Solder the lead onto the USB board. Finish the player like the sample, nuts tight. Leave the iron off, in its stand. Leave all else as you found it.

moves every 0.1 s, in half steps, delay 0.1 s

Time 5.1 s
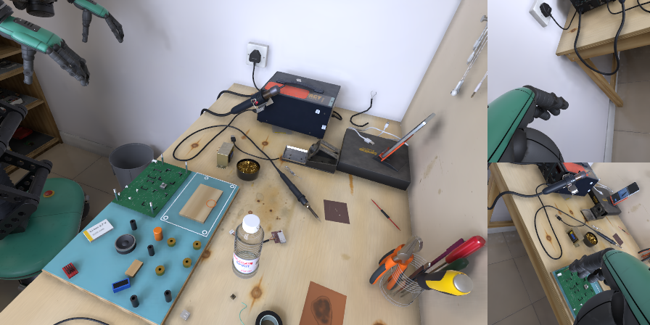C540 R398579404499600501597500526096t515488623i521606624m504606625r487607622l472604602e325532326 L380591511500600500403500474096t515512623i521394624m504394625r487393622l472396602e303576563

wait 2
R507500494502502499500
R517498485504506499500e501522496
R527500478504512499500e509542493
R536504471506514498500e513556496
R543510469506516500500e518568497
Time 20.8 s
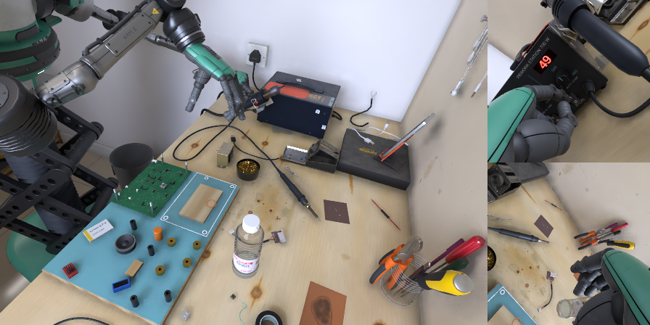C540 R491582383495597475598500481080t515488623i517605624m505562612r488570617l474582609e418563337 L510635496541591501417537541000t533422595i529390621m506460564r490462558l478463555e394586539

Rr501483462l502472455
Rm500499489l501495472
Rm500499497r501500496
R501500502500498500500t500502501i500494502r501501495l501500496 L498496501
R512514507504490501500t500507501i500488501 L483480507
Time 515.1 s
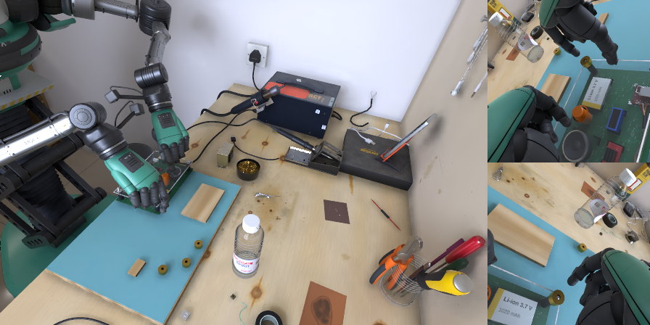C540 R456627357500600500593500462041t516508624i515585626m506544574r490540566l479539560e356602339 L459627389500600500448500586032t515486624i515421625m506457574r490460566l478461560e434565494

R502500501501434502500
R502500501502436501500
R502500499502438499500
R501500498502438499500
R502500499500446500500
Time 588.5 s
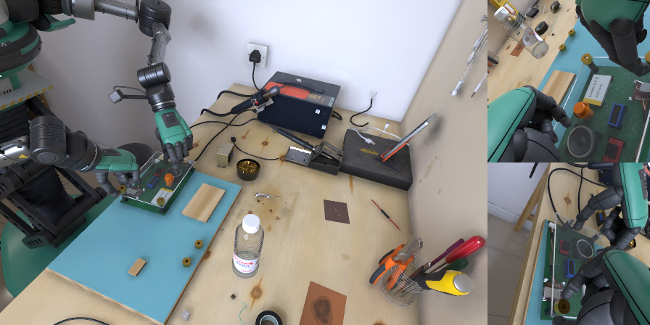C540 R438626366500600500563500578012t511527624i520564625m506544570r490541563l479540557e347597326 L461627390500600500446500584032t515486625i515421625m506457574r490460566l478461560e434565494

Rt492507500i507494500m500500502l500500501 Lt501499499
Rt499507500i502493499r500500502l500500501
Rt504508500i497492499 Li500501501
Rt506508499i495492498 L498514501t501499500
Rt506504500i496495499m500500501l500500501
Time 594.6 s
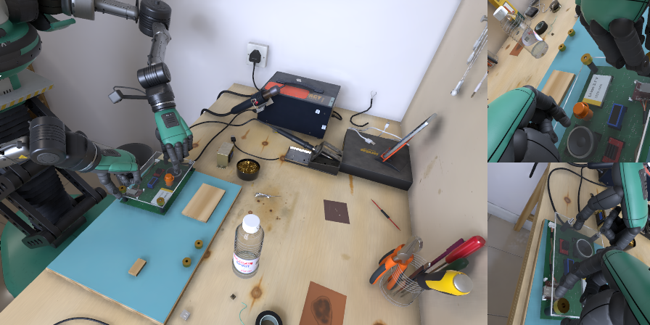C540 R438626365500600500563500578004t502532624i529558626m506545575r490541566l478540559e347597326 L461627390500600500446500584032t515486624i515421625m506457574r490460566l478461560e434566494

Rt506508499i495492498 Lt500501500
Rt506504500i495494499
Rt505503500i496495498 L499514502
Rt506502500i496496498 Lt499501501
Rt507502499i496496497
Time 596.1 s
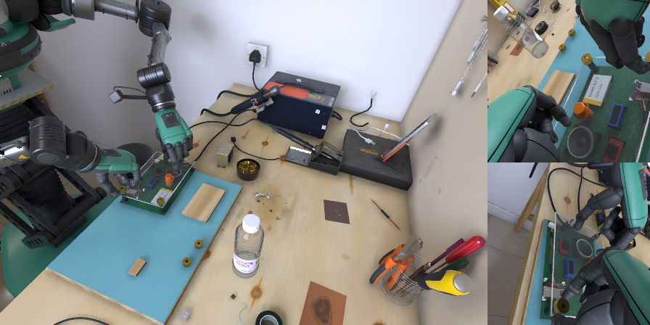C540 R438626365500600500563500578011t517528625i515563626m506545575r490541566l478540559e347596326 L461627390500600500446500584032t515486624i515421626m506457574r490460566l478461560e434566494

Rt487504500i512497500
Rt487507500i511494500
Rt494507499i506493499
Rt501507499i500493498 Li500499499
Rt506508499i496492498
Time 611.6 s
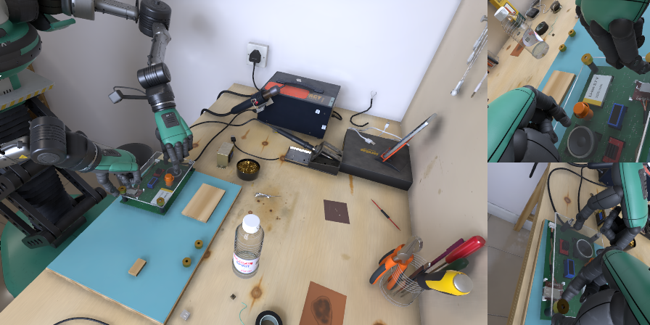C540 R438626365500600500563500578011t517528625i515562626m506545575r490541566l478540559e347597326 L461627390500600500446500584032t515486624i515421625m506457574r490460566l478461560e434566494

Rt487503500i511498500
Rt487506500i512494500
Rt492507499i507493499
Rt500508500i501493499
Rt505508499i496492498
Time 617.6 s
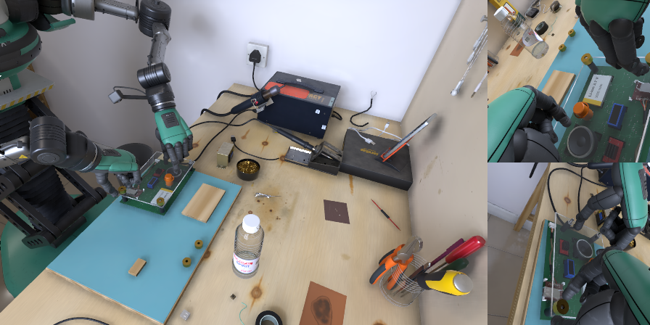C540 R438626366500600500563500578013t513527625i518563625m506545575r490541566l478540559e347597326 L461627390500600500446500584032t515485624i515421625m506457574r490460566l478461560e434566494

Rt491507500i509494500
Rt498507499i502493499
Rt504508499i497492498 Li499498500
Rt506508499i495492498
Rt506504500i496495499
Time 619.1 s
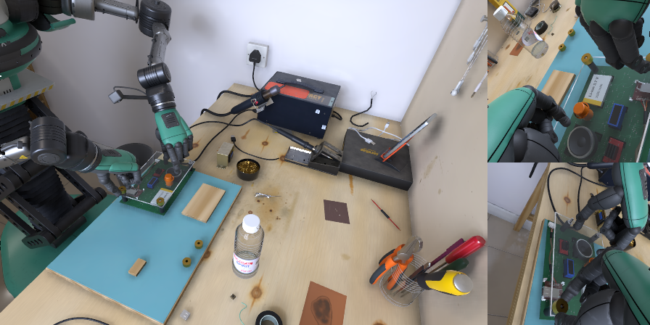C540 R439626365500600500563500578005t514532624i516559626m506545575r490541566l478540559e347597326 L461627390500600500446499584032t515486625i515420625m506457574r490460566l478461560e434566494

Rt502495500i499505500
Rt498497500i503503500
Rt491500500i508500500 Lt500501500
Rt487504500i512496500
Rt488506500i511494500
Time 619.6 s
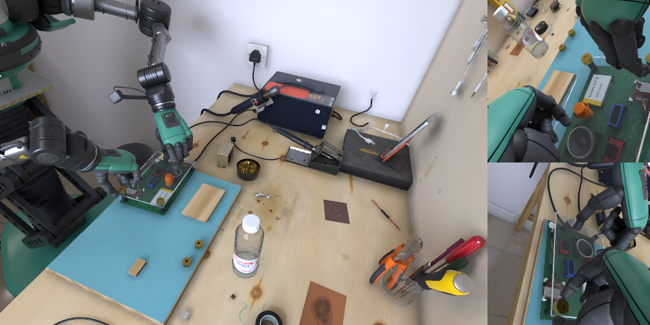C540 R438626365500600500563500578012t510527625i521563626m506545575r490541566l478540559e347597326 L461627390500600500446500584032t515486624i515421625m506457574r490460566l478461560e434566494

Rt495507500i505493499 Li500501501
Rt502508500i499493499
Rt506508499i495492498
Rt507505500
Ri496495499
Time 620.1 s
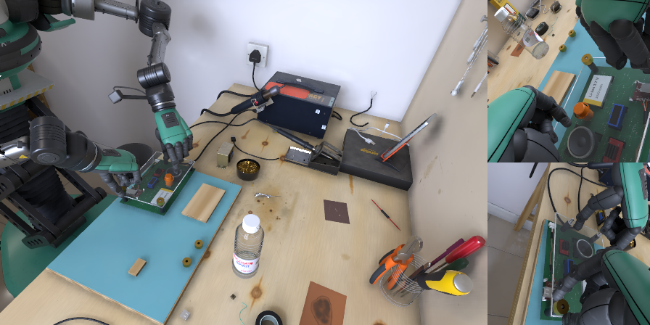C540 R438626366500600500563500578000t505537624i527555625m506545575r490541566l478540559e347597326 L461627390500600499446500584032t515486624i515421626m506457574r490460566l478461560e434566494

Rt506502499i496496498
Rt507502499i496496498 Li500500499
Rt507503499i495496498
Rt508503499i495496498
Rt508504499i495495498
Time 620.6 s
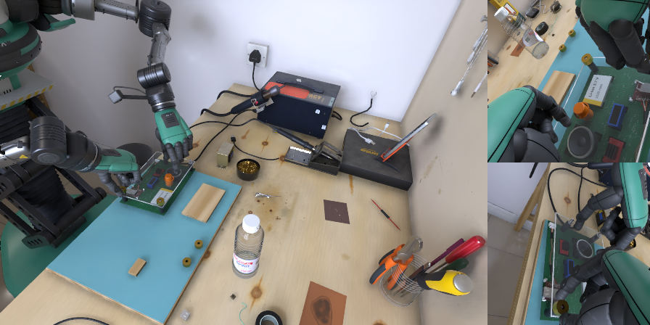C540 R438626366500600500563500578002t508534625i523558626m506545575r490541566l478540559e347597326 L461627390500600500446500584032t515486624i515421625m506457574r490460566l478461560e434566494

Rt508505498i496494498
hold
Rt504499500i498501500
Rt503497500i499503500
Rt502495500i499505500 Li499499501
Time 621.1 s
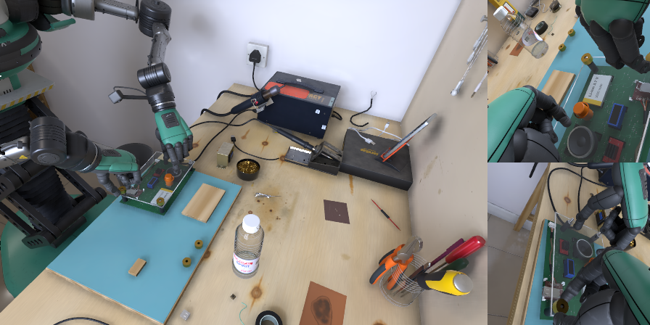C540 R438626365500600500563500578007t516531625i516560626m506545575r490541566l478540559e347597326 L461627390500600500446500584032t515486624i515421625m506457574r490460566l478461560e434566494

Rt499496500i501504500
Rt492498500i506502500
R502502499t487503500i511497500
Rt487506500i512494500
Rt492507499i507493499
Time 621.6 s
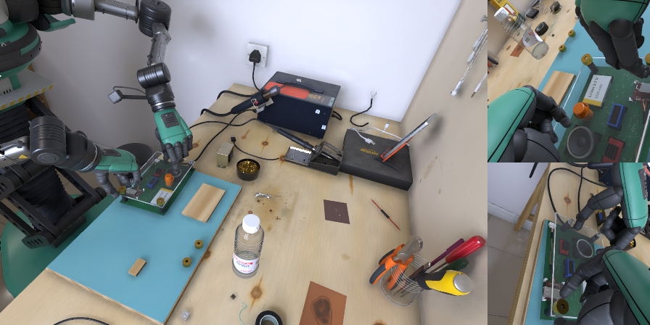C540 R438626365500600500563500577011t507528625i524562626m506545575r490541566l478540559e347597326 L461627390500600500446500584032t515486624i515421626m506457574r490460566l478461560e434566494

Rt499508500i500493499
Rt505508499i496492498
Rt506508499i495492498 Lt500501500
Rt506503500i497495499 Li500498499
Ri497496499
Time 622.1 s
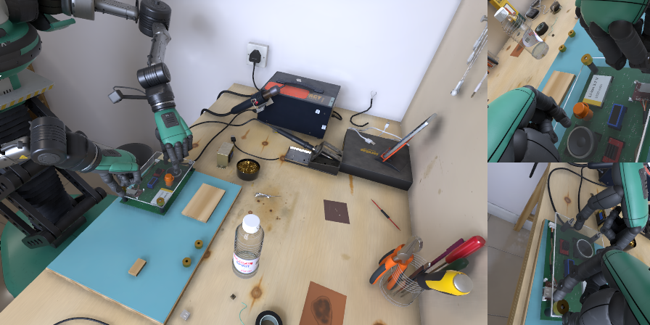C540 R438626366500600500563500578000t505537624i526555625m506545575r490541566l478540559e347597326 L461627390500600500446500584032t515486624i515421626m506457574r490460566l478461560e434566494

Rt506502499i496496498 Lt500500501
Rt507502499i495497498
Rt508502499i495496498 Li500501500
Rt509503499i495496498 Lt500501500
Rt508505499i495495498
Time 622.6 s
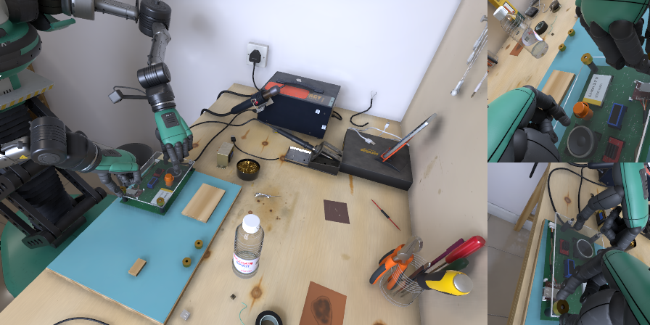C540 R438626366500600500563500578003t509533625i521558626m506545575r490541566l478540559e347597326 L461627390499600500446499584032t515485625i515420625m506457574r490460566l478461560e434566494

Rt508506498
hold
R500500500t504498500i499502500 Li500500501
Rt502495500i499505500
Rt501495500i499505500
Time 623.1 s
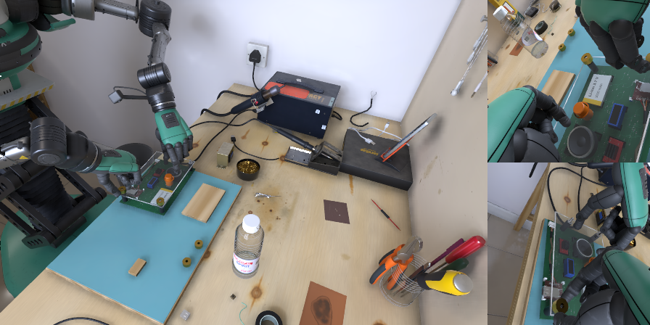C540 R439626365500600500563500578007t515530625i516560626m506545575r490541566l478540559e347597326 L461627390500600500446500584032t515486624i515421625m506457574r490460566l478461560e434566494

Rt496497500i504503500
Rt490501500i510499500 Li501499500
Rt486505500i512495500
Rt489507500i509493500
Rt496507499i503493499 L499514502
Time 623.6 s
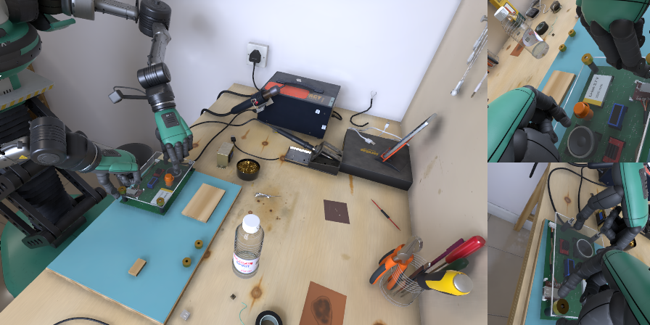C540 R438626365500600500563500578008t504529625i527561626m506545575r490541566l478540559e347597326 L461627390500600500446500584032t515486624i515421626m506457574r490460566l478461560e434566494

Rt503508499i498493498
Rt507508499i496492498
Rt507504500i496494499
Ri496495499
Rt506502500i496496498
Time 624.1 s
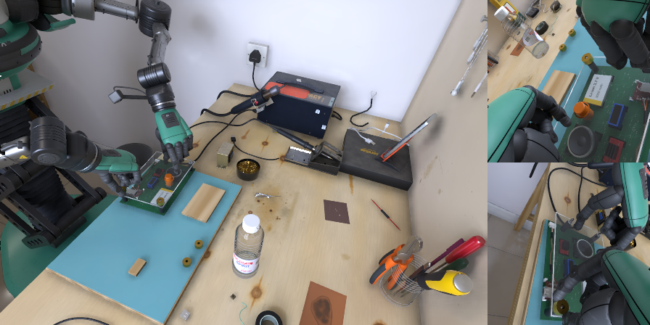C540 R438626366500600500563500578000t505537624i526556626m506545575r490541566l478540559e347597326 L461627390500600500446500584032t515486624i515421625m506457574r490460566l478461560e434566494

Rt507502499i496496497
Rt508502499i495496498
Rt509503499i495496498
Rt509503499i495495498 Li499500500
Rt509504499i496494498
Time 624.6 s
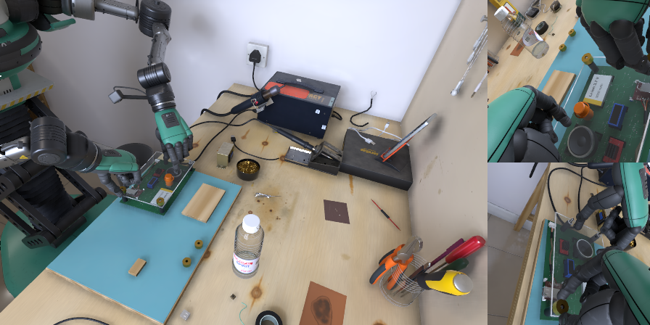C540 R439626365500600500563500578004t510533624i520559626m506545575r490541566l478540559e347597326 L461627390500600500446500584032t515486624i515421625m506457574r490460566l478461560e434566494

hold
Rt504498500i498501500 Li500499500
Rt503495500i499503500
Rt502495500i499505500
Rt498496500i502503500
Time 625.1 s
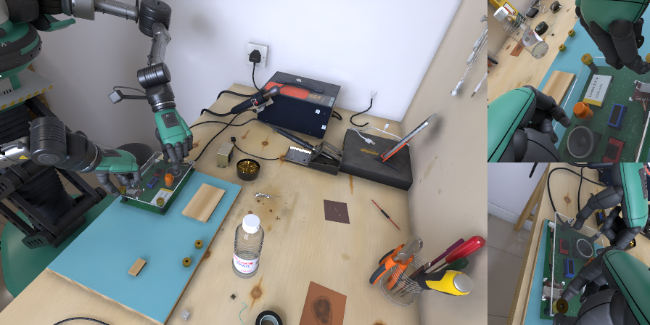C540 R438626365500600500563500578009t516529625i516562626m506545575r490541566l478540559e347597326 L461627390500600500446500584032t515486624i515421625m506457574r490460566l478461560e434566494

Rt492499500i507501500
Rt487504500i511497500
Rt487507500i511494500
Rt493507499i506493499
Rt501508500i500493499
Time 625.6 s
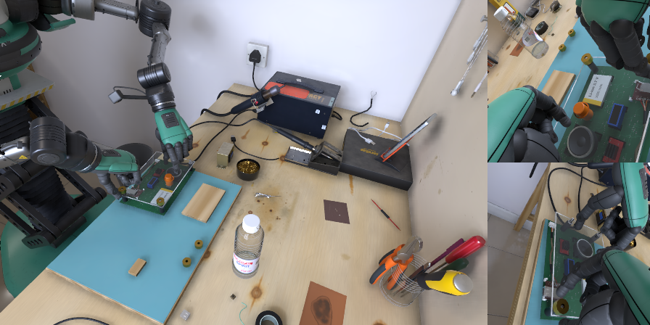C540 R438626365500600500563500578006t502531625i528560626m506545575r490541566l478540559e347597326 L461627390500600500446500584032t515486624i515421625m506457574r490460566l478461560e434566494

Rt506508499i496492498
Rt507507499i496493498
Rt505503500i496495499
Rt505502500
Rt507502499i496496498
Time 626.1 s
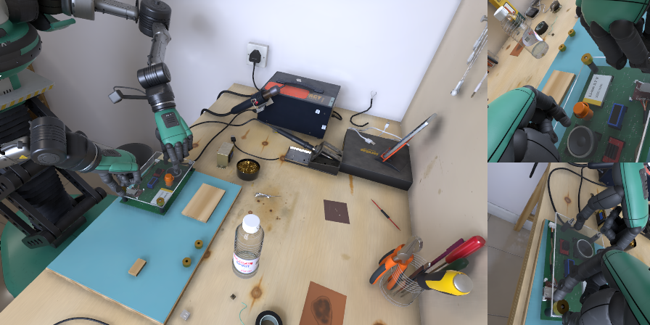C540 R438626366500600500563500578000t505537624i526556625m506545575r490541566l478540559e347597326 L461627390500600500446500584032t515486624i515421625m506457574r490460566l478461560e434566494

Rt507502499i495496498
Rt508502499i495496498
Rt508503499i494495498
Rt508505498
Rt507506498i497494498
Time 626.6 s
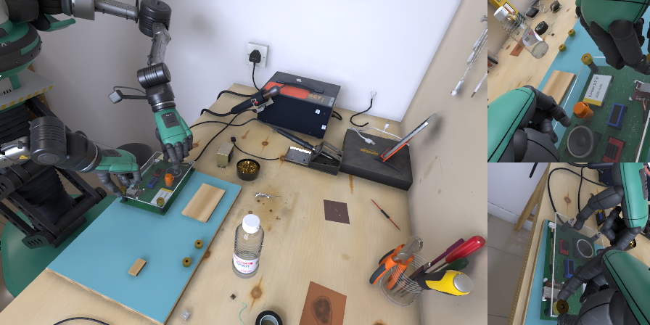C540 R438626366500600500563500578005t512532625i518559626m506545575r490541566l478540559e347597326 L461627390500600500446500584032t515486624i515421625m506457574r490460566l478461560e434566494

hold
Rt503497500i499503500
Rt502495500i499505500
Rt500495500i500505500
Rt494498500i505503500 Li501499500
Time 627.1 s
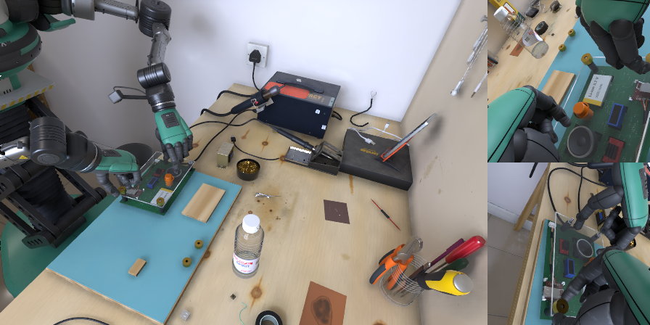C540 R438626365500600500563500578010t516528624i515562626m506545575r490541566l478540559e347597326 L461627390500600500446500584032t515486624i515421625m506457574r490460566l478461560e434566494

Rt488502500i510498500
Rt486506500i512495500
Rt491507500i508493500
Rt498507500i502493499
Rt504508499i497492498
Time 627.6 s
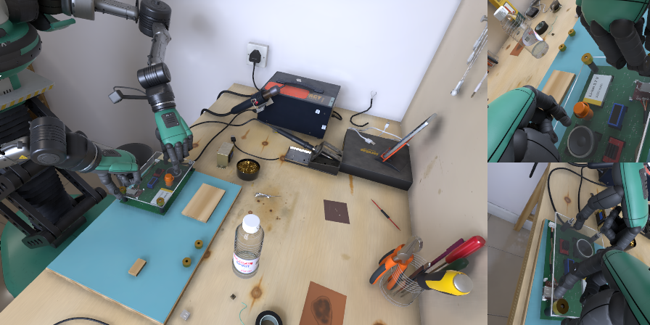C540 R438626365500600500563500578004t502532625i529558626m506545575r490541566l478540559e347597326 L461627390500600500446500584032t515486624i516420625m506457574r490460566l478461560e434566494

Rt507508499i496492498 Li499500500
Rt506504500i496495499
Rt505502500
Rt506502499i496496498
Rt507502499i496496498
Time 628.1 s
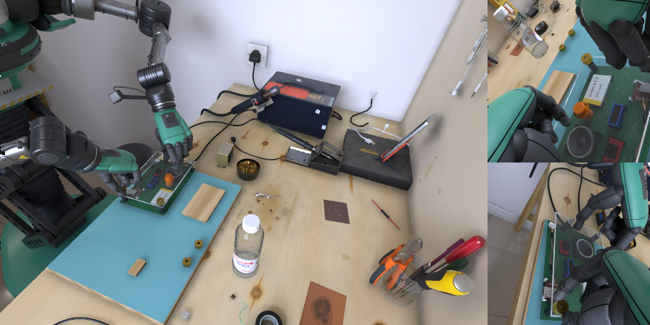C540 R438626366500600500563500578000t505537625i525556626m506545575r490541566l478540559e347597326 L461627390500600500446500584032t515486624i515420625m506457574r490460566l478461560e434566494

Rt508502499i495496498
Rt509503499i495496498
Rt509504499i495495498 Li500501501
Rt508505499i496494498
Rt507506498
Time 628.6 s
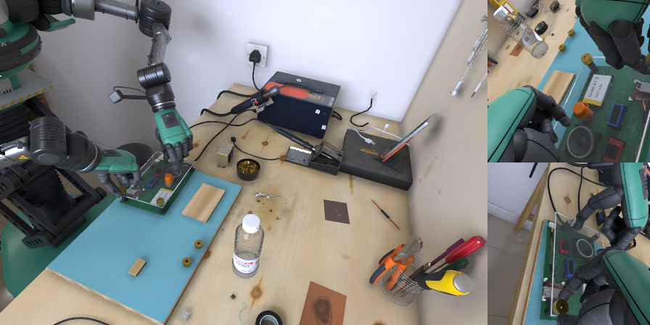C540 R439626365500600500563500578005t512532625i518559626m506545575r490541566l478540559e347597326 L461627390500600500446500584032t515486624i515421626m506457574r490460566l478461560e434566494

Rt504498500i499501500
Rt503495500i499504500
Rt502495500i499505500
Rt497497500i503503500
Rt490500500i508500500 Li500499499
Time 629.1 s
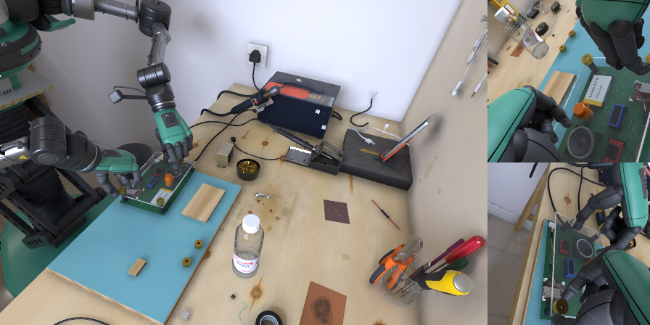C540 R438626365500600500563500578012t517527625i515563626m506545575r490541566l478540559e347597326 L461627390500600499446500584032t515486624i515421626m506457574r490460566l478461560e434566494

Rt486504500i512496500
Rt488507500i511494500
Rt495507499i505494499
Rt502508499i499493498
Rt506508499i495492498
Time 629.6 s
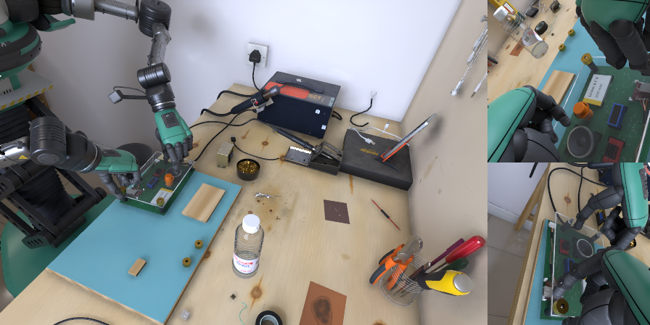C540 R438626365500600500563500578002t502534624i529557625m506545575r490541566l478540559e347597326 L461627390500600500446500584032t515486624i515420625m506457574r490460566l478461560e434566494

Rt507505500
Ri496495499
Rt506502500 Li500501500
Rt507502499i496496498 Li500501501
Rt508502499i495496497
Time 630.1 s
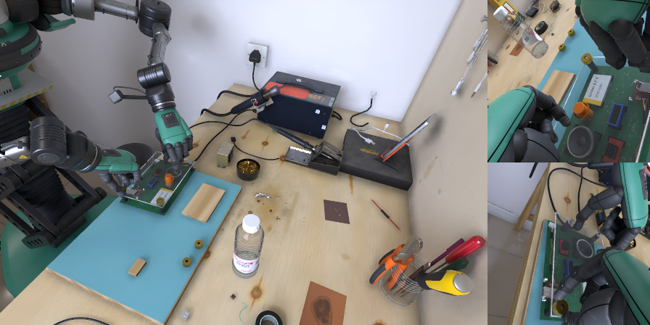C540 R438626366500600500563500578000t506536624i525556626m506545575r490541566l478540559e347597326 L461627390500600500446500584032t515486624i515420625m506457574r490460566l478461560e434566494

Rt508502499i494496498
Rt509503499i495495498
Rt509504499i496494498 Lt500499500
hold
Rt505498500i498501500
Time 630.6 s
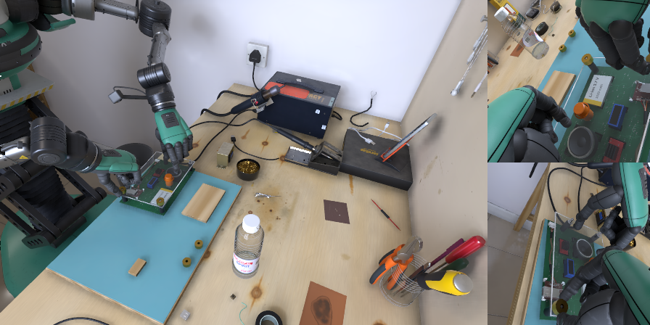C540 R439626365500600500563500578005t513533624i517559626m506545575r490541566l478540559e347597326 L461627390500600500446500584032t515486624i515421626m506457574r490460566l478461560e434566494

Rt504496500i499503500
Rt503494500i499505500
Rt500496500i501504500 Li501500499
Rt493499500i506502500
Rt488503500i511497500
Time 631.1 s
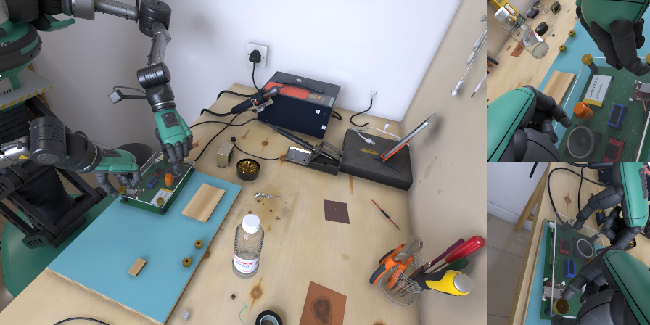C540 R438626365500600500563500578013t516527625i516564626m506545575r490541566l478540559e347597326 L461627390500600500446500584032t515486624i515421625m506457574r490460566l478461560e434566494

Rt487506500i512494500
Rt492507500i507493500 Li499499500
Rt499508500i501493499
Rt504508499i496492498 Li499499501
Rt506508499i495492498
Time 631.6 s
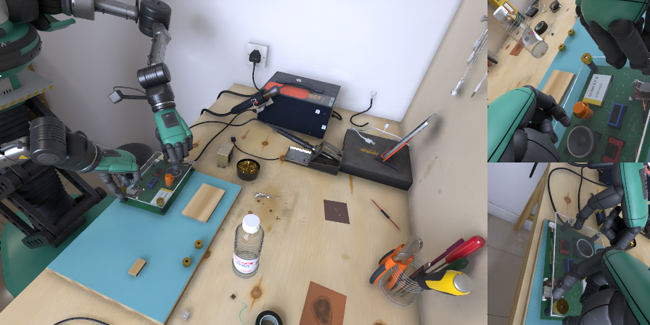C540 R438626365500600500563500578000t503535625i528556625m506545575r490541566l478540559e347597326 L461628390500600500446499584031t515485624i515421625m506457574r490460566l478461560e434566494

Rt506503500i496495499
Rt506502500
Rt507502500i496496498
Rt507502499i495496498 Lt501500501
Rt508503498i494496497
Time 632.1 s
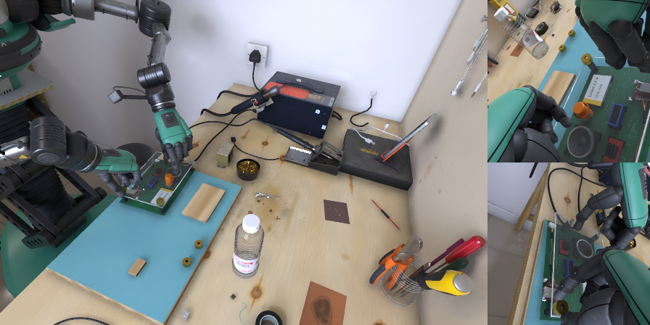C540 R438626366500600500563500578001t507535625i524557626m506545575r490541566l478540559e347597326 L461627390500600500446500584031t515485624i515421626m506457574r490460566l478461560e434566494

Rt509503498i495495497
Ri495494497
Rt507506498i497494498
hold
Rt503498500i499502500
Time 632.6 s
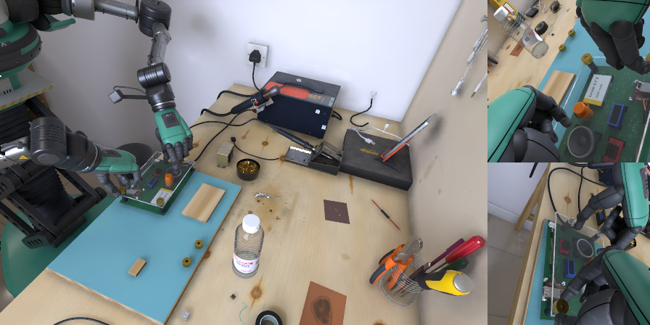C540 R438627365500600500563500578005t514532624i516559625m506545575r490541566l478540559e347597326 L461627390500600500446500584031t515485625i515421626m506457574r490460566l478461560e434566494

Rt502495500i499505500 Li500499499
Rt501495500 Lt500501499
Rt495497500i504503500
Rt489501500i509499500
Rt486505500i512495500
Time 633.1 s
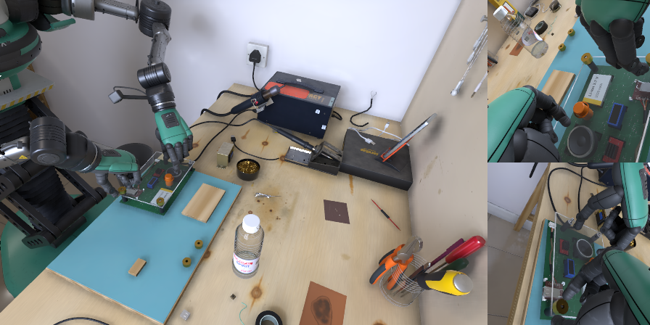C540 R438626365500600500563500578013t513527624i518564625m506545575r490541566l478540559e347597326 L461628390500600500446500584032t515486624i515420625m506457574r490460566l478461560e434566494

Rt490507500i510493500 L499514502i500500501
Rt497507500i504493500 Lt500500501
Rt503508500i498493499
Rt506508499i495492498
Rt507505500i496495499
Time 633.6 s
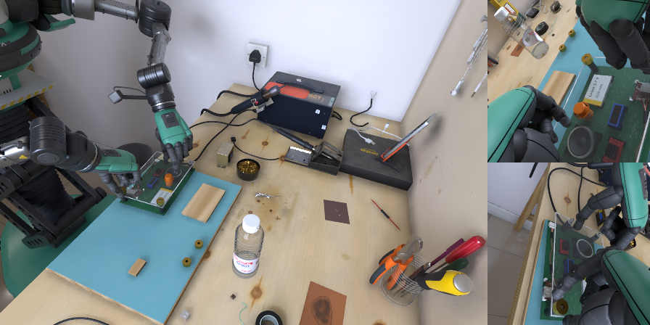C540 R438626366500600500563500578000t504537625i527555625m506545575r490541566l478540559e347597326 L461627390500600500446500584032t515486624i515421626m506457574r490460566l478461560e434566494

Rt505502500
Rt506502499i497496498
R502502499t507502499i496496498 Li501500500
Rt508502499i495497498
Rt508503499i494496498
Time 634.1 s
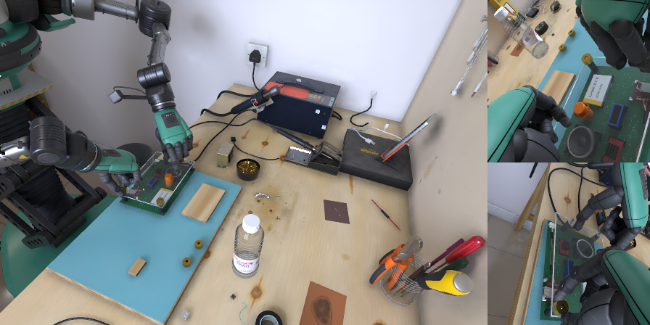C540 R438626366500600500563500578001t507535624i524556626m506545575r490541566l478540559e347597326 L461627390500600500446500584032t515486624i515421625m506457574r490460566l478461560e434566494

Rt509504499i494496498
Rt509505499
Rt508506498
Rt505499500i498501500
Rt504496500i498504500
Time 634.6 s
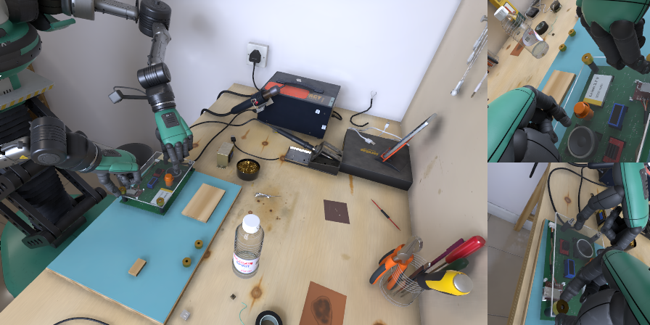C540 R438626366500600500563500578006t513531625i517559626m506545575r490541566l478540559e347597326 L461627390500600500445500584032t516486624i515421625m506457574r490460566l478461560e434566494

Rt503495500i499505500 Li500499500
Rt498497500i502504500
Rt491499500i507501500
Rt487504500i512497500
Rt487506500i511494500 Lt499500500
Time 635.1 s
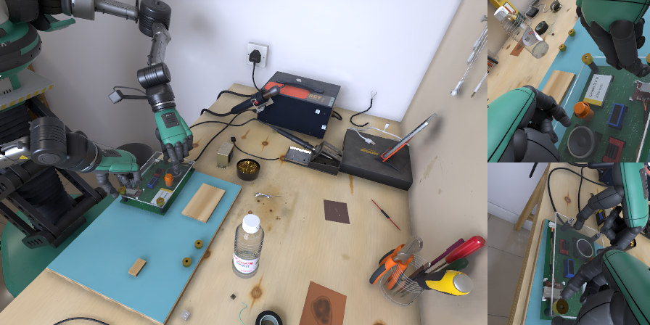C540 R438626365500600500563500578012t511527625i520563626m506545575r490541566l478540559e347597326 L461627390500600500446500584032t515486624i515421625m506457574r490460566l478461560e434566494

Rt494507499i506494499
Rt501508499i500493499
Rt506508499i496492498
Rt506507499i495492498
Rt505503500i496495499
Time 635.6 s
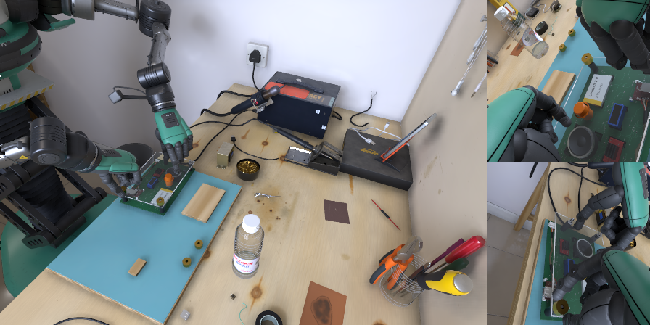C540 R438626366500600500563500578000t505537624i527555625m506545575r490541566l478540559e347597326 L461627390500600500446500584032t515486624i515421625m506457574r490460566l478461560e434566494

Rt505502500i496496499 Li499500500
Rt506502500i496497498
Rt508502499i496497498
Rt509502499i495497498
Rt510503499i495496498
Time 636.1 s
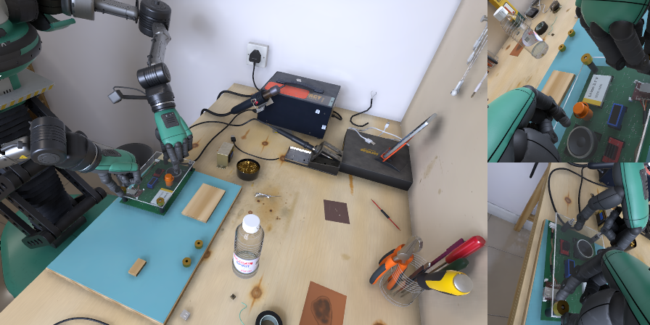C540 R438627366500600500563500578002t507535624i522558625m506545575r490541566l478540559e347597326 L461627390500600500446500584032t515486624i514421625m506457574r490460566l478461560e434566494

Rt510504499i495495498 Li501500500
Rt509504499
Rt508504499
R498500501500498500500t506495500i499503500 Li500499501
Rt506492500i499506500 Lt500499500
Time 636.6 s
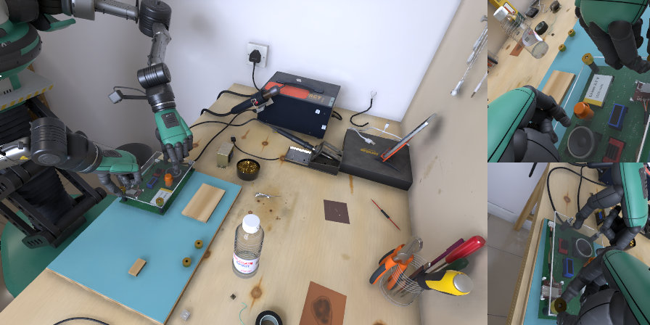C540 R439627365500600500563500578003t512534624i516558625m506545575r490541566l478540559e347597326 L461627390500600500446500584032t515486624i515421625m506457574r490460566l478461560e434566494

Rt503493500
Rt495497500i505503500
Rt488502500i510499500
Rt486506500i512495500
Rt491507500i508493500
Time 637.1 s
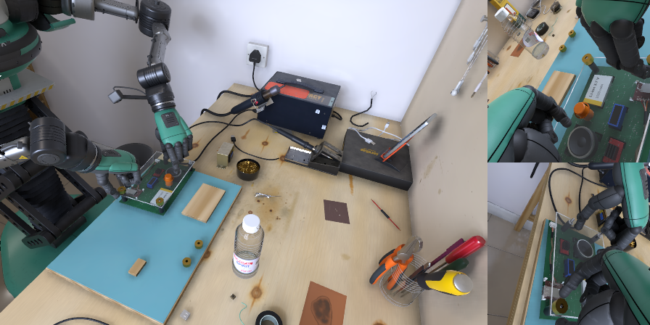C540 R438626365500600500563500578010t505529624i525562625m506545575r490541566l478540559e347597326 L461627390500600499446501584032t515486624i515421626m506457574r490460566l478461560e434566494

Rt498507500i502493499
Rt504508500i497492499 Li500498500
Rt506508500i495492499
Rt506504500i496494499 Li500498499
Rt506502500i497495498
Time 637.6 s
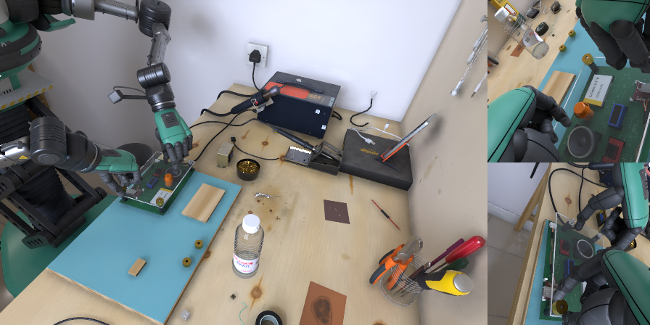C540 R438626366500600500563500578000t505537624i526555626m506545575r490541566l478540559e347597326 L461627390500600500446500584032t515485624i515420626m506457574r490460566l478461560e434566494

Ri496496498 Lt500499501
Rt507502499i496496498
Rt508502499i495496498 Li500500501
Rt509502499i495496498 Li500501500
Rt510503499i495495498
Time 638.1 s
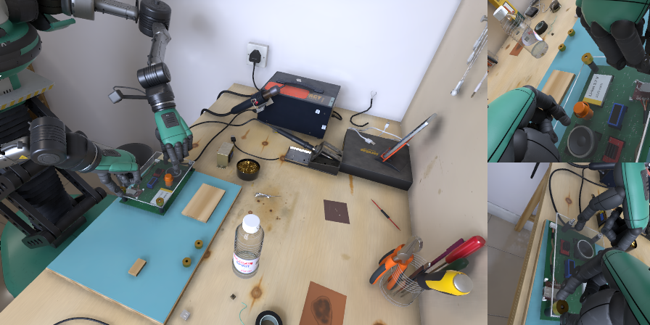C540 R438626366500600500562500578002t508535624i522558626m506545575r490541566l478540559e347597326 L461627390499600500446499584032t515485625i515419625m506457574r490460566l478461560e434566494

Ri496495498 Li500502500
Rt508505499 Lt500501500
Rt504503499i499495498
R499500502t504498499i499500499
Rt504493500i499505500 L499514504t500499500i500499500
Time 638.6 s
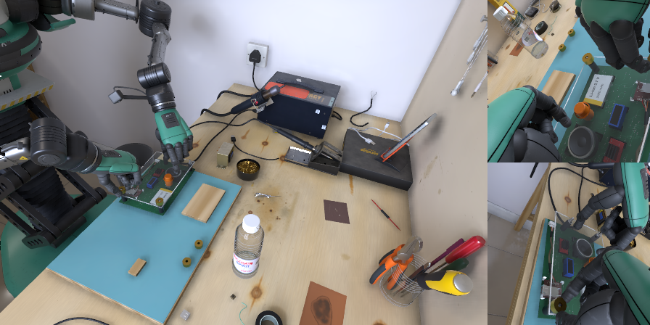C540 R439627365500600500563500578004t513533624i516559625m506545575r490541566l478540559e347597326 L461627390500600500446500584032t515486625i515421625m506457574r490460566l478461560e434566494

Ri499506500
hold
Rt500498500
Rt499499500i500501500
Rt499500500
hold
Ri500501500m500499500r500499500l500499500
Rt499501500i500502500m500498500
